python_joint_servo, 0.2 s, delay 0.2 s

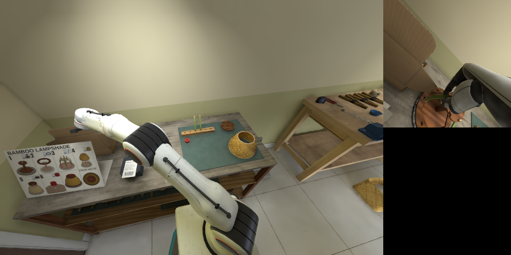R joints -47 51 56 -58 66 42, 677 502 186, 2 -17 -99, 100 4 2, 0, tips 20 52 177, 23 80 178, 9 64 90, -14 61 80, -31 59 72. Torso joints 573. Base. Camera 22 144 822, 69 -14 -71, -19 -98 0
arm.servo_j([-0.824, 0.895, 0.985, -1.005, 1.146, 0.737])
arm.gripper.move(0.000)
arm.move_thumb(0.020, 0.052, 0.177)
arm.move_index(0.023, 0.080, 0.178)
arm.move_middle(0.009, 0.064, 0.090)
arm.move_ring(-0.014, 0.061, 0.080)
arm.move_little(-0.031, 0.059, 0.072)
torso.move(0.573)
base.move(0.000, 0.000, 0.000)

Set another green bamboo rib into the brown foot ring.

arm.servo_j([-0.824, 0.897, 1.010, -1.028, 1.120, 0.788])
arm.move_thumb(0.021, 0.057, 0.176)
arm.move_index(0.023, 0.076, 0.177)
arm.move_middle(0.009, 0.064, 0.092)
arm.move_ring(-0.014, 0.060, 0.081)
arm.move_little(-0.030, 0.059, 0.074)
base.move(0.000, 0.000, 0.001)
